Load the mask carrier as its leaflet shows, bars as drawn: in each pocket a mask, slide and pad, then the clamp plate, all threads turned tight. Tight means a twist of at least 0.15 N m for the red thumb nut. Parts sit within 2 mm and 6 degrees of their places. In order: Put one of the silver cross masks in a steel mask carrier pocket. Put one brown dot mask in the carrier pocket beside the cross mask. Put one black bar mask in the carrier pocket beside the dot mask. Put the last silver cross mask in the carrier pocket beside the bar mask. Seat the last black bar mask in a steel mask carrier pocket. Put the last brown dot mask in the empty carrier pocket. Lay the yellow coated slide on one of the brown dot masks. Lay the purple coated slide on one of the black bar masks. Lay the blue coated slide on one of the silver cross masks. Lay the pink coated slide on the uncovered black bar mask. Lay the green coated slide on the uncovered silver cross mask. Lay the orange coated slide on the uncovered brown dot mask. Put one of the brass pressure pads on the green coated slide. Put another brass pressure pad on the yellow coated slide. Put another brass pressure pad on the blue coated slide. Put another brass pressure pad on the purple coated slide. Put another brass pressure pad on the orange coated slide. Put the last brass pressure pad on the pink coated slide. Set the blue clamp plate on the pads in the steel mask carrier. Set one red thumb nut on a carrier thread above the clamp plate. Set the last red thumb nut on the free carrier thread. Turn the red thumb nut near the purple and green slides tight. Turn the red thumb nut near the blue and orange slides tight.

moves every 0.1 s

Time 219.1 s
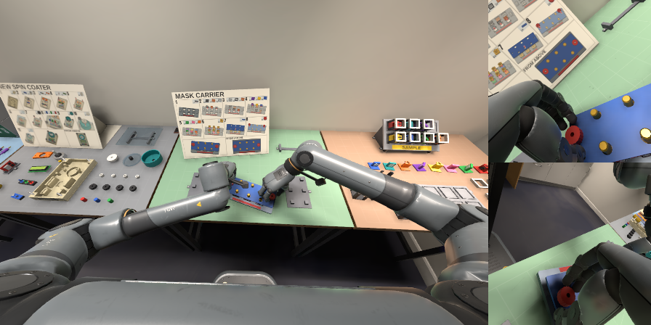C552 R531643323500600501407500462031t517523623i526570624m506571624r487540566e614582271 L489642338501600499494499400030t517476624i526430625m506430625r487460566e405601271

R499502500500484500500m500496500 L500502499500484501500i499506500
R499500500499501500500t500503500i500496500m500496500 L500501499500501501500t500499500i500502500m500501500
R500500499499516500500t500503500i500496500m500496500 L500501500500516501500t501492498i500505499m500504498r500500499
R500500499500528500500 L499501500500528500500t501485496i499508498m500508497r500500497
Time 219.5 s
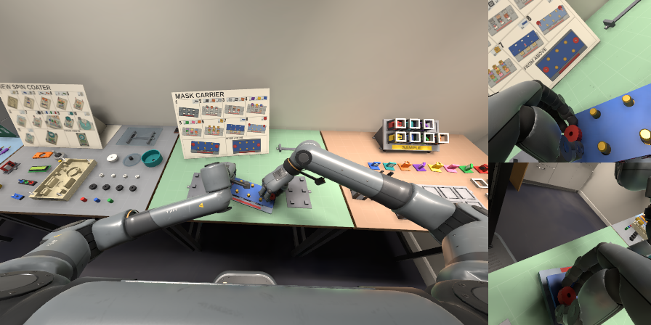C552 R531643323500600500405500470023t517527623i525566625m506566624r487540566e613583272 L489642338500600499486499401020t517471623i525434625m506434624r487460566e406602271

R500500499500536500500t500503499i500499499m500499499 L499500499500535500500t501483495i499509497m500508497e472472502
R500500499500539500500t501511497i500495498m500495498r500500498 L499499500501539500500t501489497i499507498m500505499r500500497
R500500499500540500500t502516495i499492498m500493497r500500497 L499499501500541499500t501491498r500500497
R500500499500541500500t502518494i499490497m500491496 L498499501500542499500t501492498m500504499
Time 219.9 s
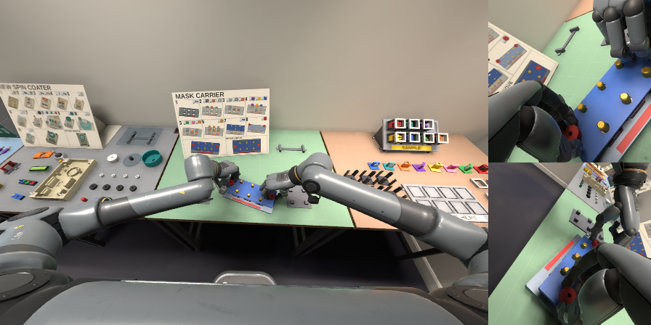C552 R531643323500600500402501521019t517530622i525566624m506566624r487540565e619583260 L489643338500600499439499421018t517469623i525435625m506435624r487460562e396589274

R499500499500542500500m500491496r500500497e498523467 L499499501500542499500t500493498i500505499m500503499r500500497
R499499499501541500500t502517495i499489497m500489497r500500497 L499499501500541500500t500494498m500502499r500500497
R499499500501541500500i499490498m500490497 L499499501500541500500t500495498i500504499
R499499500500542500500t502516495r500500497 L498500502500541500500t500495499r500499498e511479525
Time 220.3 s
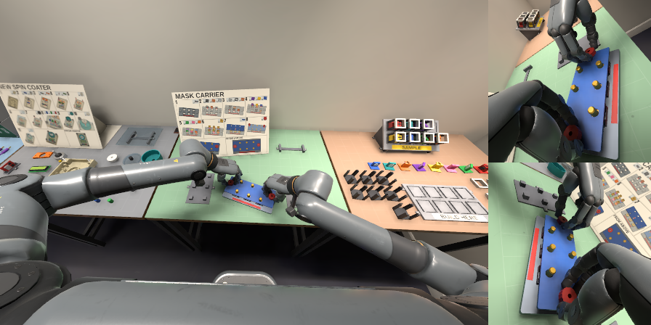C552 R530643323500600500439500579018t517531622i525565624m506565624r487540561e615595246 L488643338500600500402500479019t517470623i525434625m506435624r487460559e393573284

R499500500500542499500t502514496i499492498m500492497 L499500502500541500500
R499500500500541499500t501511497i500494498m500494498r500501497 L499499502500542500500t500493498i499506498m500503499r500499499
R500499501500540499500t501508498i500495498m500495498 L500499502499541500500r500499499
R500500500500538499500t501507498m500496498r500501498 L500499502499538500500t500494498r500499499
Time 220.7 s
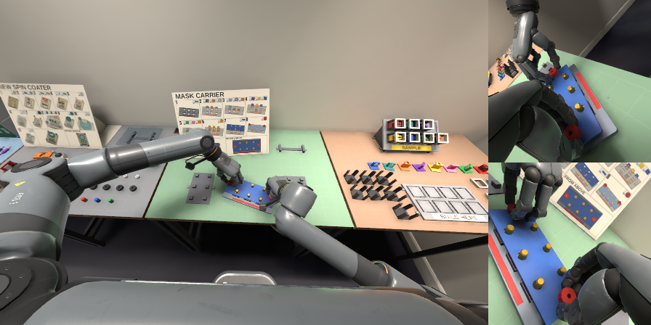C552 R530643323500600500496500600019t517530623i525565624m506565624r487541558e600611239 L488643338500600500408500539019t517469623i525434624m506435624r487458557e402572293

R500500500500534499500t501504499i500497499m500497499 L500499501500533500500t500496499i500504499m500502499
R500499500500527499500t500501500i500499500m500499500r500500501 L500499501500527500500t500499500i500501500m500501500r500501500
R500499500500519499500t499500500i500501500m500501500r500499501 L500499501500520500500t500501500i500499500m500499500r500501501
R500500500500509500500t500499500i500501500m500502500 L501499500500510501500t500502500i500498500m500498500
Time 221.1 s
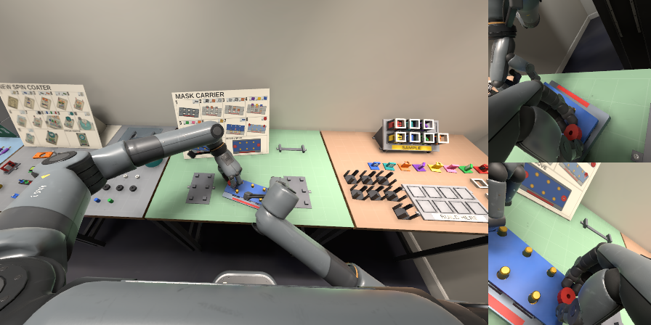C552 R530643323500600501532499595021t517528623i525566624m506566624r487541558e586618238 L488642338501600500428501569021t518470623i525432625m506433624r487459557e411573299

Rt500499500i500502500m500503500 L500499500500503501500t500502500i500498500m500498500
Rt500498499i500503500m500503500 Lt500503500i500498500m500497500
Rt500495500i500505500m500505500r500500503 Lt500506500i500496500m500495500r500500503
Rt500495500r500500505 Li500497500m500496500r500501505
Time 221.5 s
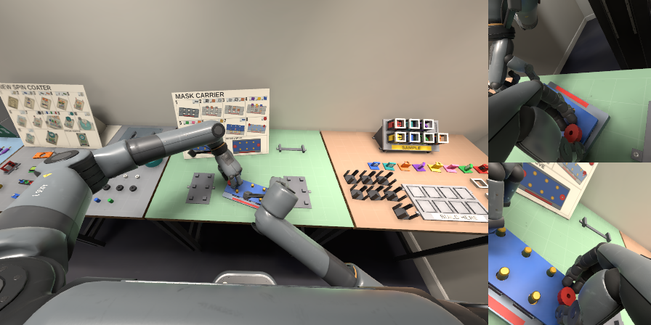C552 R530643323500600501532499595029t517525623i526570624m506570624r487540560e586618238 L488642338500600500428500570029t517475623i526429625m506429624r487459559e411573300

Rt500496501r500499506 Lt499505501r500501506
R500499499500497500500r500500505e505498503 L501500500500497500500r500501505
R500498499500486500500e517493502 L501499499499486500500r500500504
R500497499499473500500t500499500r500501502 L500499499499473500500
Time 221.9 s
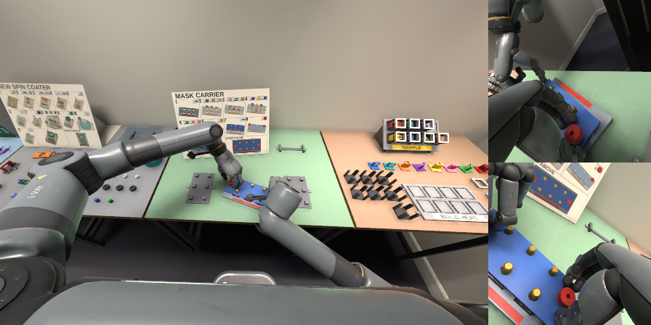C552 R530643322500600500518500598034t516522624i526572624m506572624r487540566e589617239 L489642338500600499419501558034t517479624i526428625m506428624r487460566e409573298

R500497499499459500500 L499498499500460500500e470493480
R500498499500451500500r500500501 L499498499500451500500
R501498499501451500500e548459512 L500498499500451500500
R501499500500454501500 L501500498500454500500e478506473
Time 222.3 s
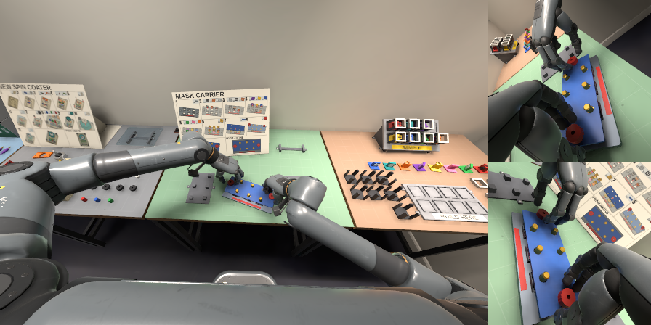C552 R530642322502600500450501587034t516521623i526572624m506572624r487540567e608604242 L488641338499600499400499492034t517479624i526428625m506428624r487460566e397570290

R502500501499455501500 L502500498501456499500e485521471
R501500501500456501500 L501500498501456499500
R501499501500456501500 L501499499501456500500
R502499502499452501500e505470538 L502500499500452500500
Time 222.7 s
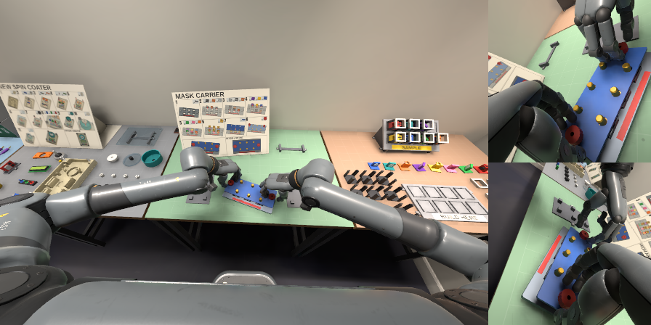C552 R531642322501600501410501544034t516521623i526572624m506572624r487540567e620585255 L489641337500600498421499438034t517479624i526428625m506428624r487460566e393581278

R502499503499449500500 L502501500500448501500
R500499503499451501500 L501501501501450501500
R500501502499455501500t500502500i500499500m500499500 L501501500501455501500t500497500i500502500m500501501
R499502500499465501500t500505500i500496500m500495500 L500502500501465501500t500494500i499505500m500504501
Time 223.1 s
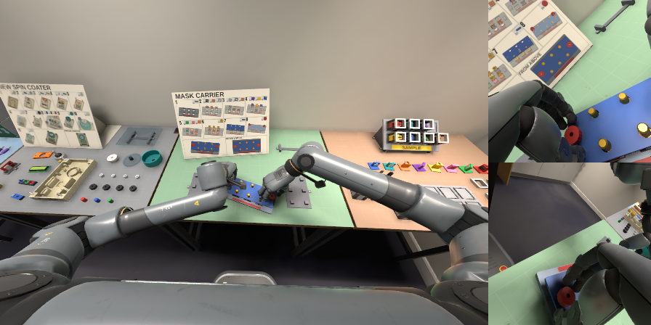C552 R531643323501600500404501473034t516522623i526572624m506572624r487540567e615581271 L489642337501600498483498401034t517478624i526428625m506428624r487460566e404599272

R499501500500476500500 L500502500501476501500t500494500i499505500m500505500
R500501500500493500500t500504500i500496500m500495500 L500502499500493501500t500495500i499506500m500506500
R500500500499509500500t500504500i500496500m500496500 L500501499500510501500t500497499i500502499m500502499
R500500499500523500500t501505499i500498500m500498499 L500500500500523500500t501491498i500505499m500504499r500500499
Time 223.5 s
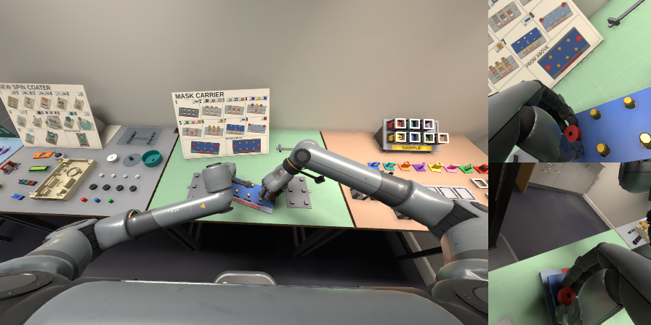C552 R531643323500600500406500465023t516528623i525567625m506566625r487540567e613582273 L489643337500600499491499400021t517471624i525434625m506433625r487460566e407602272

R500500499500532500500t502514496i500494498m500494497r500500497 L499500500500532500500t501489497i500506498m500505498r500500497e473475502
R500500499500537500500t502519494i499491497m500491496 L499499500500538500500t501491498i500505499
R499500499500540500500t502514496i499493498m500492497r500500497 L499499500500540500500t501490497i500506498m500505498r500500497
R499499499500541500500t502515495i499492498m500492497r500500497 L499499500500541499500i500505499m500504499r500500497
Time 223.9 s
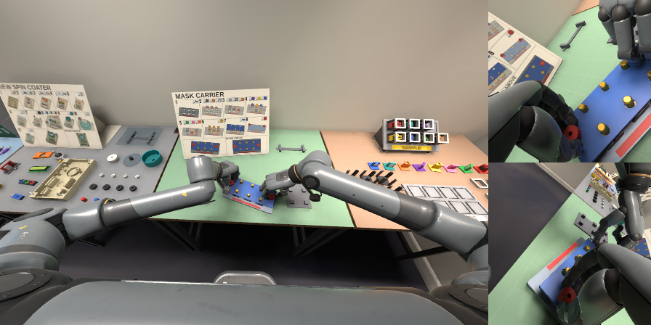C552 R531643323501600500402501521018t517531623i525566624m506565624r487540564e619581262 L489643337499600499439499421018t517469623i525435624m506435624r487460563e397590274

R499499498500541500500r500500497e502518468 L499499501500542499500t500491498i500506499
R499500499501541500500t502516495i499491498m500491497r500500497 L499499501500541499500t500492498r500500497
R499499499501542500500i499492498r500500497 L499499501500541499500i500505499r500500497
R499499499500542500500t502514496 L499500502500541500500t500494498i500504499m500503499
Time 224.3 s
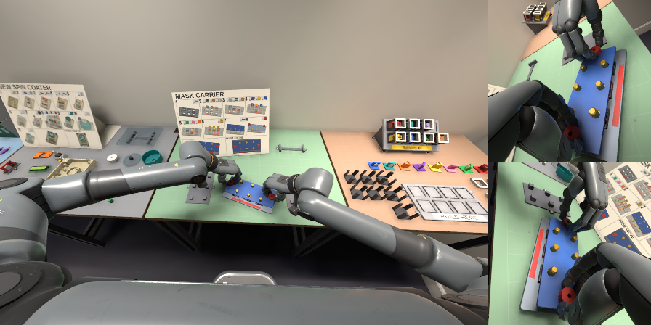C552 R531643323500600500428500569018t516531622i525565624m506566624r487540560e617592249 L489643337500600499407499464018t517470623i525435625m506435624r487460560e393574283

R499500500500541500500t502513496i499493498m500492497r500501497 L499500503500541500500t500495499i500503499m500502499r500499498
R499499500500541499500t502511497i500494498 L499499502500542500500t499496499
R499499500500541499500t502510498m500493498 L500499502499542499500r500498499
R499499500500539499500t502509498i500494499r500501499 L500499502499539499500r500499500
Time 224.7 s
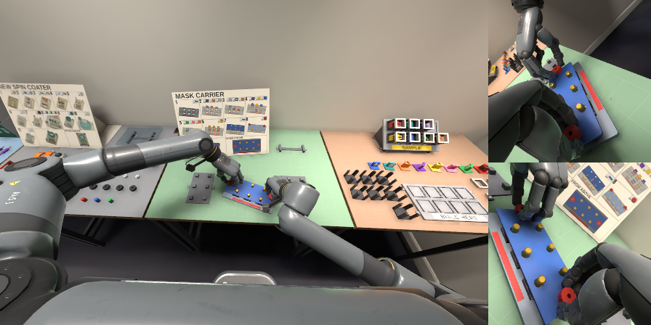C552 R530643322500600500489500599019t516530623i525565624m506565624r487541557e603608240 L489643338500600499406501533019t517470623i525434625m506434624r487458558e401570293

R499499500500536499500t502508498i500496499m500495498 L500499502500536500500
R499499500500531499500t501504499i500498500m500498499 L501499501500531500500t500498500i500502500m500501500
R500500500500524499500t500500499i500501500m500501500r500499501 L501499501500524500500t500501500i500499500m500499500r500501500
R500500499500514499500t500499500m500501500 L501499501500515500500t500501500
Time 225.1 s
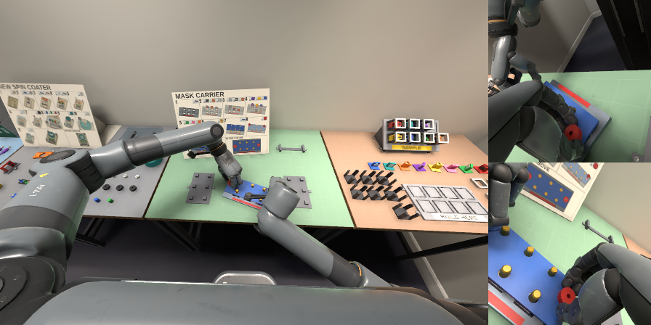C552 R530643322500600501531499595021t516529623i525567625m506566624r487541557e588617239 L489642338501600499427501568021t518471623i525433625m506434624r487458558e410572299

Rt500499500i500502500m500502500 Lt500502500i500498500m500498500
Rt500498500i500502500m500502500 Lt500503500i500498500m500497500
R500500500t500496500i500504500m500504500 Lt500505500i500496500m500495500
Lt500506500r500501504
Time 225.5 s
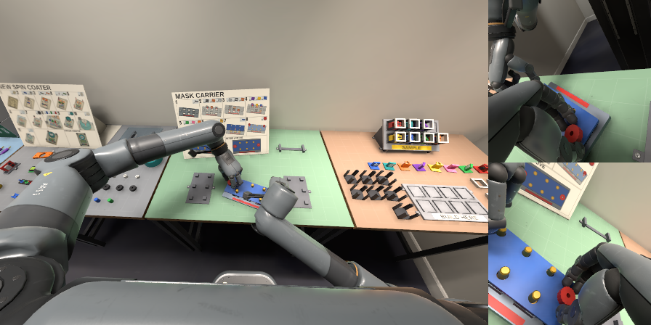C552 R530643322501600500532499595027t516526623i526570625m506570624r487541558e587618240 L489642338501600499428501570028t517475623i526430625m506430624r487459558e412572300

Rt500496500r500500502 Lr500501505
Rt500497500r500499505 Lr500501506
R500499500500491500500t500497501m500501500r500499506 L500499500500491501500t499501500r500500505
R500498500500479500500i500501500r500500506e526488500 L499499499500479501500r500500504
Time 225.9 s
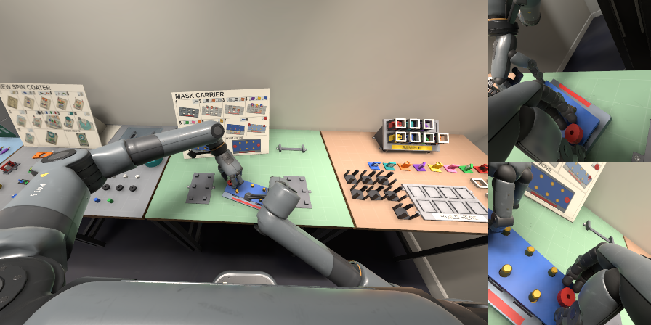C552 R530643322501600500523500597032t516523623i526571625m506571624r487540563e588617239 L489642338500600499422500562033t517478623i526428625m506428624r487460565e411572299

R501498499500465501500r500500504 L499498499501465500500
R501498499499453501500 L499498499501452500500
R500498499500450500500 L500498498500450500500e468490475
R501499499500454501500r500500501 L500499498500454499500e476496477
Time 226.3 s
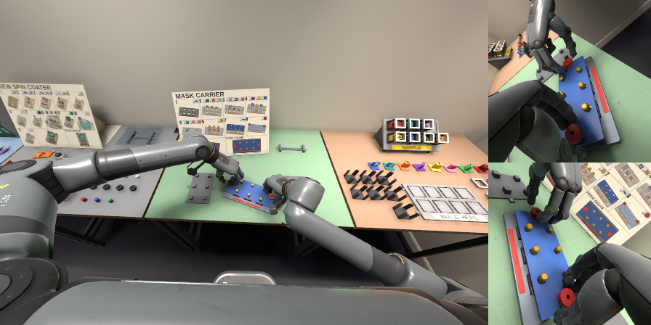C552 R530642323501600500457500590034t516522624i526572625m506572624r487540566e607605242 L488641338499600499400499499034t517478623i526428625m506428624r487460566e398569291

R501500500500456501500 L501500499500457499500e482513473
R501499501500457501500 L501500498500458499500
R501500501500457501500 L501500498501457500500
R502500501500455501500 L501500498501455500500
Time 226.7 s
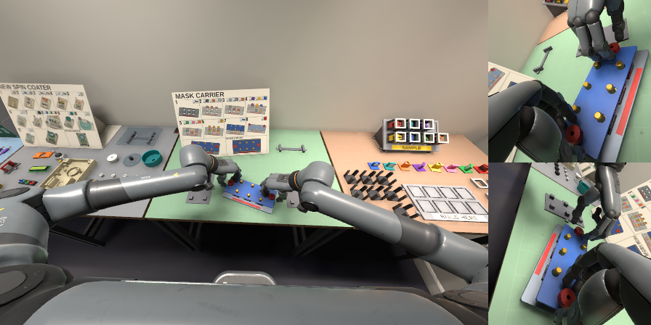C552 R531642323501600500415501552034t516522624i526572625m506572624r487540567e619587253 L488642338499600498416498445034t517478623i526428625m506428624r487460566e393578280

R502499502499451500500e500473540 L502500499501451500500
R501499503499450500500 L501501501501449501500
R499500502499453501500 L501501501501452501500
R500501501499459501500t501505500i500496500m500496500 L501502500501459501500t500496500i500504500m500504500
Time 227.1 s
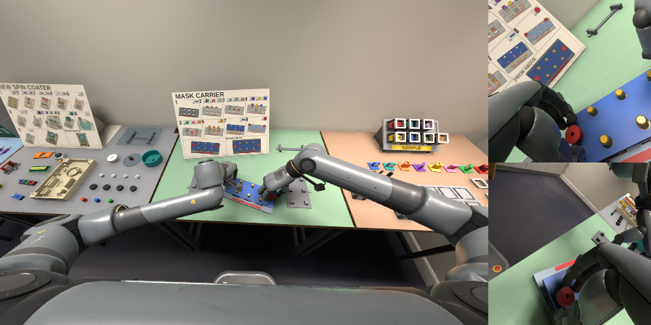C552 R531643323501600501403501475034t516522624i526572625m506572624r487540567e616580269 L489642338501600499482499402033t517478623i526428625m506428624r487460566e401596273

R500502500499470501500t501506500i500495500m500495500 L501502499501470501500t500495500i499506500m500505500
R499501499500483500500t500506500m500495500 L500502499500483501500
R499501499500500500500t500502500m500498500 L500502499500500501500t500496500i500504500m500504500
R500500500500515500500t500508498i500496499m500496499r500500499 L499501500500515501500t501496499i500503499m500502499
